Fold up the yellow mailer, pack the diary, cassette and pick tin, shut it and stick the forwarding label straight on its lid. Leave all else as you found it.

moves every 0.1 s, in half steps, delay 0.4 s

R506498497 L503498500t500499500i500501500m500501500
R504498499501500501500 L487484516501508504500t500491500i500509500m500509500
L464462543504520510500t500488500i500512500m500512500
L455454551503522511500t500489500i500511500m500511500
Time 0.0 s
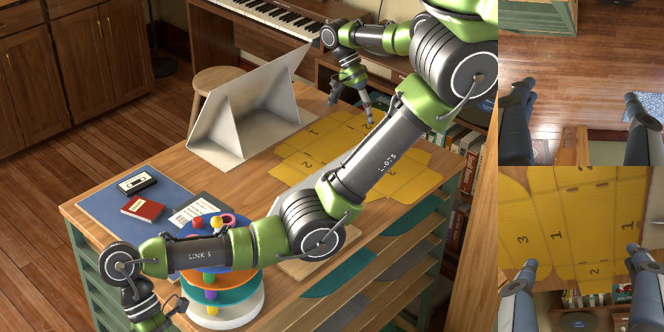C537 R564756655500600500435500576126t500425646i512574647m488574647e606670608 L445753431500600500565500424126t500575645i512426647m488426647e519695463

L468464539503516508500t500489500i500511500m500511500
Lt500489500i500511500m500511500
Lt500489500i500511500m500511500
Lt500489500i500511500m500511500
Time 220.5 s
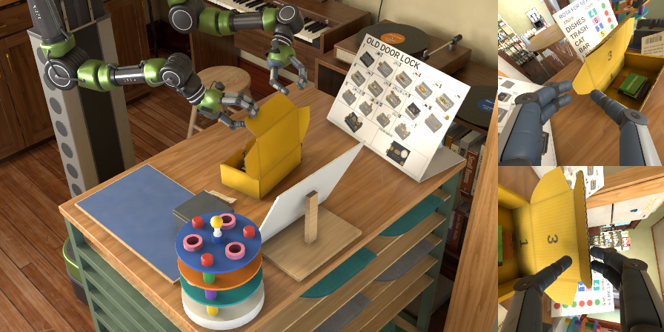C537 R488735618594526476522404484026t500478645i512521646m488521647e358714657 L521739663527542413410543493026t500522645i512479647m488479647e439712739

R430496463550508507500
R434500455554508508500
R441504446555506506500
R453508437555504506500
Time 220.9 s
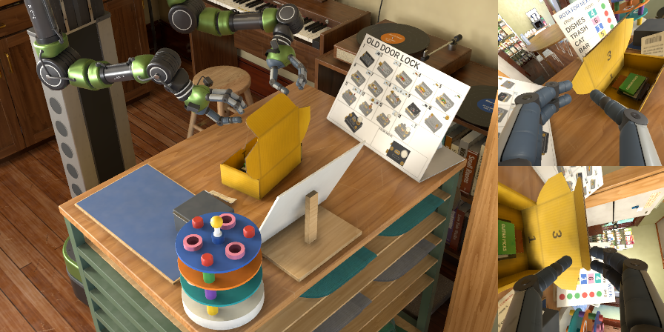C537 R479732617592530476524407473026t500478645i512521646m488521647e353714658 L521739663527542413410543493026t500522645i512479647m488479647e439712739

R465512430555502504500
R479516424555500501500
R491520421557500499500
R498522419555500498500
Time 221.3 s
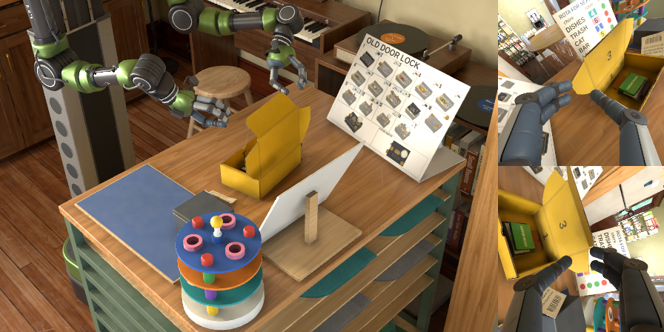C537 R469733609590540484526420446026t500478645i512521646m488521647e353714656 L521739663527542413410543493026t500522645i512479647m488479647e440712739

R500522419557500497500
R499516432545500497500
R498510456530500498500
hold
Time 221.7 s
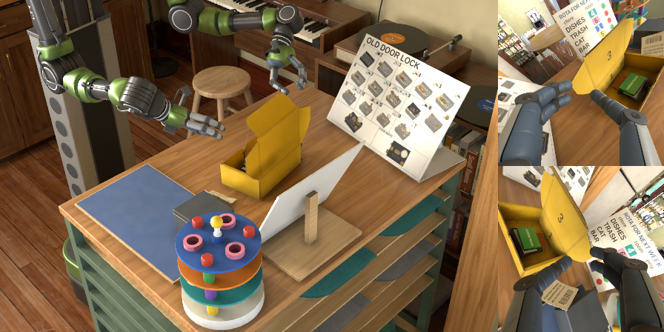C537 R467737597590544497526440424026t500478645i512521646m488521647e361712646 L521739663527542413410543493026t500522645i512479647m488479647e439712739

R497500497504500499500
hold
hold
R527510495506500508500 L520510483506504508500
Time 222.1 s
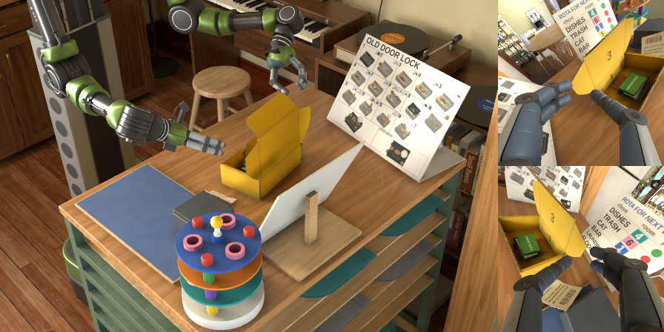C537 R467739588590542506526457414026t500478645i512521646m488521647e366709637 L521739662527542413410543493026t500522645i512479647m488479647e439712739

R554522488513500518500 L543522464513508518500
R578530484517502525500 L562532448517510525500
R583536486519502527500 L564536443519510527500
R574536496516502521500 L546536447516506521500
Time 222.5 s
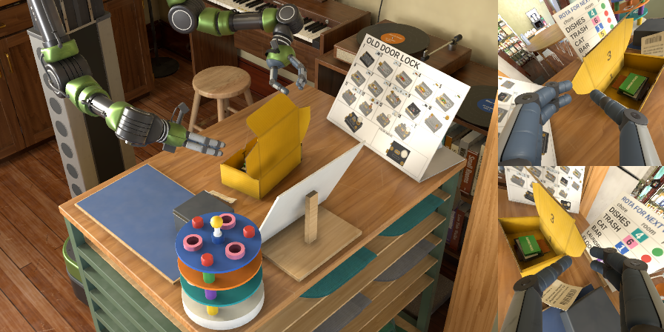C537 R468740589590542506526457413026t500478645i512521646m488521647e367709636 L521739662526543413410543494026t500522645i512479647m488479647e440712738

R558532509 L522532452510504513500
R541530518504500507500 L501530459506502506500
R531526522 L488526463
R520518517 L488518475
